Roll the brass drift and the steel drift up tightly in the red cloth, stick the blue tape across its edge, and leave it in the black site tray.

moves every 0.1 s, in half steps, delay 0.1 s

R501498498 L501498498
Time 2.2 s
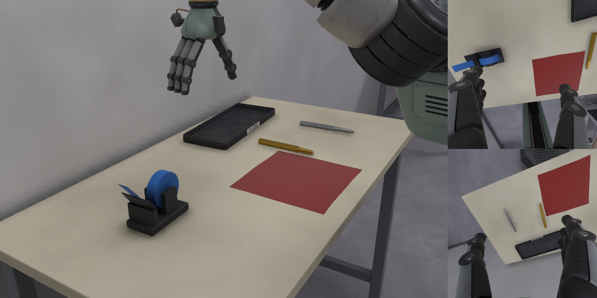C523 R577537549500600499426500433126t500425645i523574647m500574647r477574647e649459527 L486559484500600500574500567126t500576645i523426647m500426647r477426647e486468410

hold
R504498500
R507496504502502501500
R511492509503504504500
R518490512502506505500
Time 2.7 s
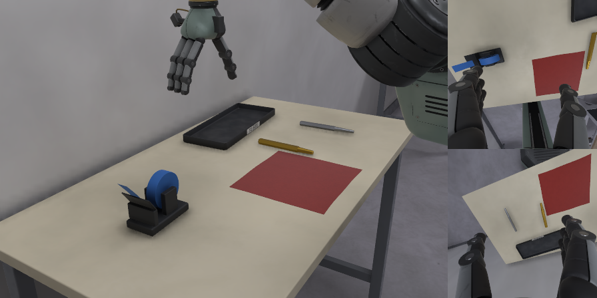C523 R578537550500600500426500433126t500425645i523574647m500574647r477574647e650459527 L486559484500600500574500567126t500576645i523426647m500426647r477426647e486468410

R524490515502506505500e522498494
R526488519503506506500e524496490
R529486523503508506500e530500491
R534486526502510508500e533504493
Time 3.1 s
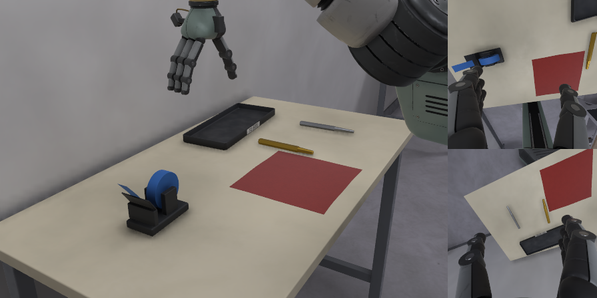C523 R583535554495600501423497437126t500425645i523574647m500574647r477574647e656459526 L486559484500600500574500567126t500576645i523426647m500426647r477426647e486468410

R539486529504510509500e542506491
R542486528503510511500e544508490
R544488527502512513500e549512490
R546490528502512513500e551516490
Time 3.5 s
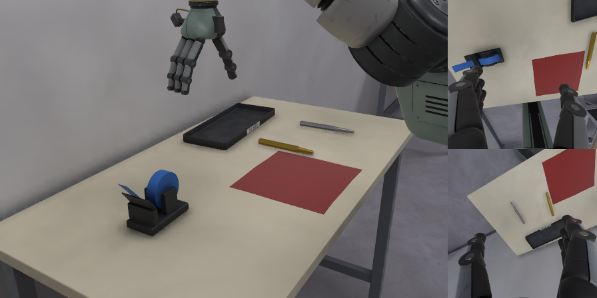C523 R591532561488599504418492443126t500425645i523574647m500574647r477574647e666461524 L486559484500600500574500567126t500576645i523426647m500426647r477426647e486468410

R548494529502512513500e553520491
R549496527503512515500e556526490
R548500524502512517500e559532489
R545506523499512518500e556536490
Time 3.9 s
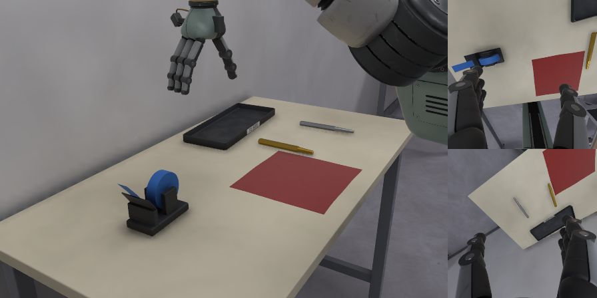C523 R601532567477597506415483450126t500425645i523574647m500574647r477574647e679465521 L486559484500600500574500567126t500576645i523426647m500426647r477426647e486468410

R541512521498510520500e555542492
R534516517498508520500e554548493
R525518512497508521500e549554498
R517518510497508521500e544558499
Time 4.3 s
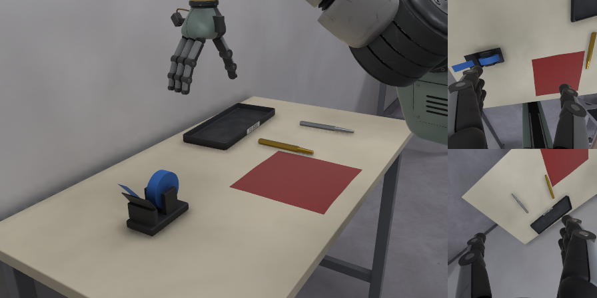C523 R609535572463593507415469457126t500425645i523574647m500574647r477574647e692475519 L486558484500600500574500567126t500576645i523426647m500426647r477426647e486468410

R508518507496506523500e538562501
R498516503496504523500e531564506
R487508502496504523500e525564509
R479500500496504523500e518564512
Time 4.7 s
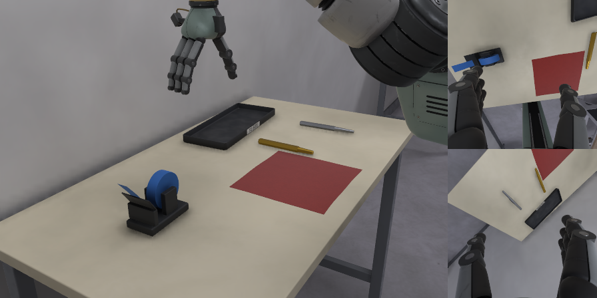C523 R609538574448585506420454461126t500425645i523574647m500574647r477574647e701489519 L486558484500600500574500567126t500576645i523426647m500426647r477426647e486468410

R470490500495506525500
R463480497497506526500e505562516
R457474495497504526500e498562520 L500500496
R452472492496500523500e490558526
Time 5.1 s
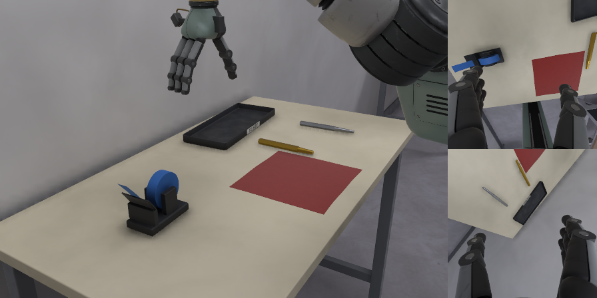C523 R602535574432574506429438466126t500425645i523574647m500574647r477574647e704503521 L486559484500600500574500567126t500576645i523426647m500426647r477426647e486468410

R447474489494498519500e476552535
R440480485492496518500e470552538
R436492480491492516500e463550537
R432508474492486510500e455546544
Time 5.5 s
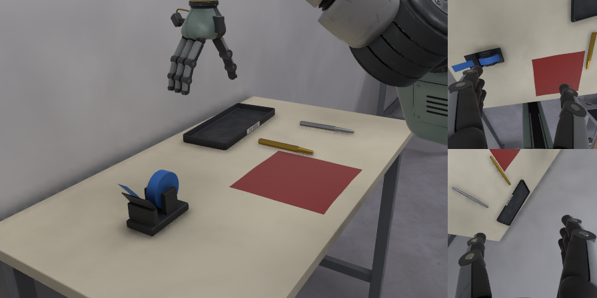C523 R589530572422563501440427468126t500425645i523574647m500574647r477574647e700514528 L486559484500600500574500567126t500576645i523426647m500426647r477426647e486468410

R426522464493480505500e445534545 Le500502504
R420536455492476498500e437522547
R419544448495474493500e431512546
R425546445497472489500e427504544
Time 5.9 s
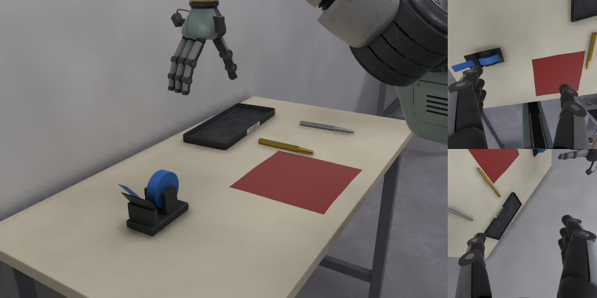C523 R573537565423561485446424464126t500425645i523574647m500574647r477574647e689521537 L486559484500600500574500567126t500576645i523426647m500426647r477426647e486468410

R432546442498472487500e428496540
R438542443501474487500e428490531
R445540442504474484500e426482530
R455538450508474482500e427472528
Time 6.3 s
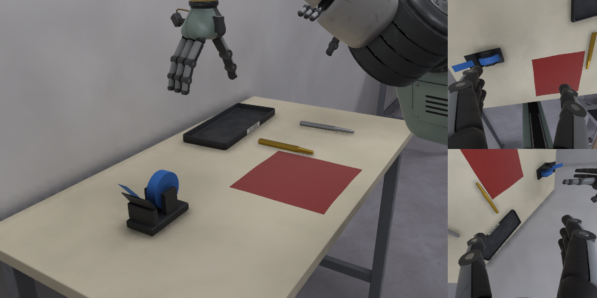C523 R558547553434568470448429453126t500425645i523574647m500574647r477574647e674521546 L486559484500600500574500567126t500576645i523426647m500426647r477426647e486468410

R460536453511476481500e428464522
R468532459512478482500e432460515
R480530466513480480500e435456510
R487526474514482478500e437452506
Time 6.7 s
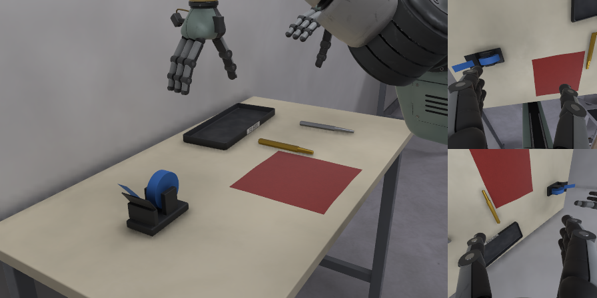C523 R551555544450579465448440439126t500425645i523574647m500574647r477574647e660513550 L486559484500600500574500567126t500576645i523426647m500426647r477426647e486468410

R494524483517484477500e442448502
R499520490519486478500e445446497
R505516498518488480500e451448493
R509512505518490480500e457448490
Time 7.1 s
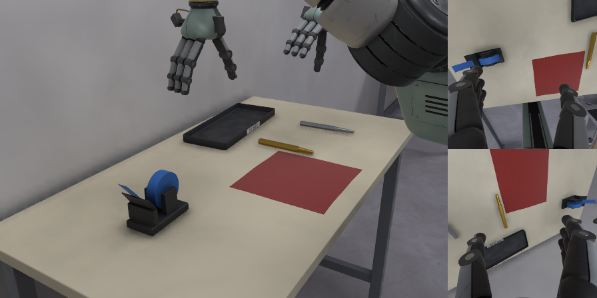C523 R550561541468590471447457426126t500425645i523574647m500574647r477574647e648503551 L486559484500600500574500567126t500576645i523426647m500426647r477426647e486468410

R512510511518492480500e461448488
R515506515517492482500e465450485
R517500519518494485500e468456484
R519498520518496485500e472460484
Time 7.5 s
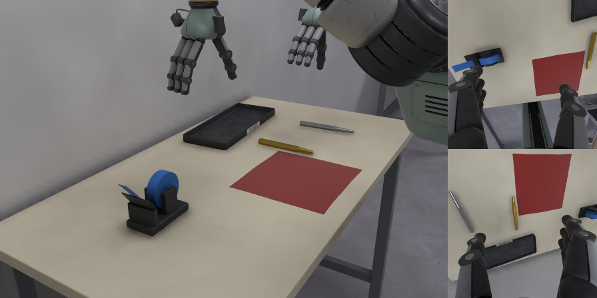C523 R553563545483597481448474419126t500425645i523574647m500574647r477574647e640491548 L486559484500600500574500567126t500576645i523426647m500426647r477426647e486468410

R521496521515498485500e473460483
R519492520514498487500e475464484
R519492520513500489500e479470484
R517492519512500491500e481472485
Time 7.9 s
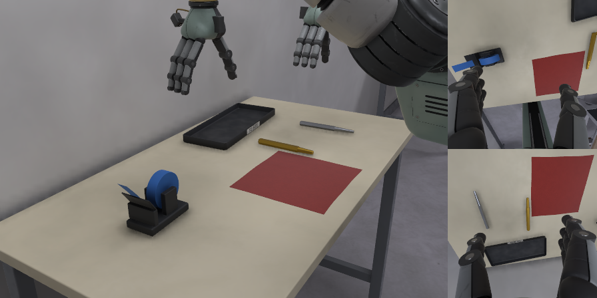C523 R557563550493599492447489416126t500425645i523574647m500574647r477574647e636483545 L486559484500600500574500567126t500576645i523426647m500426647r477426647e486468410

R514490517509500491500e482478488
R511490513508500493500e484484491
R511494509507500495500e488488493
R509496505505500496500e490490494
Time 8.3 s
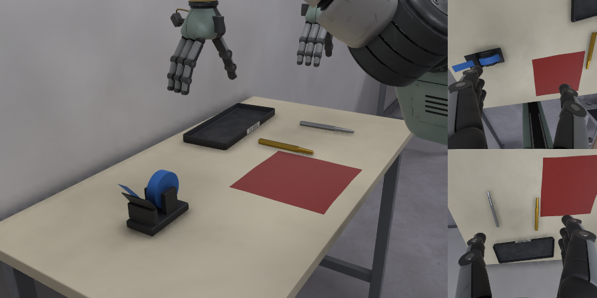C523 R560561554499600498447498415126t500425645i523574647m500574647r477574647e634478542 L486559484500600500574500567126t500576645i523426647m500426647r477426647e486468410

R505496503
hold
hold
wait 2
R502498497
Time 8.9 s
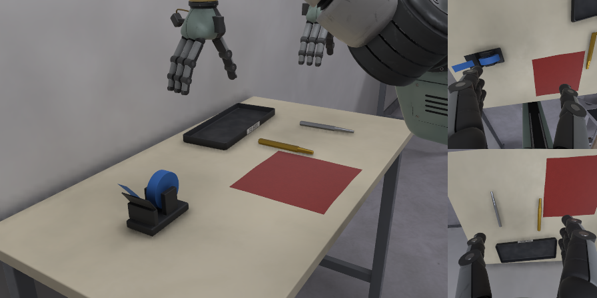C523 R561561555500600500447500415126t500425645i523574647m500574647r477574647e633476541 L486559484500600500574500567126t500576645i523426647m500426647r477426647e486468410

R503496495
hold
hold
hold
B499495500
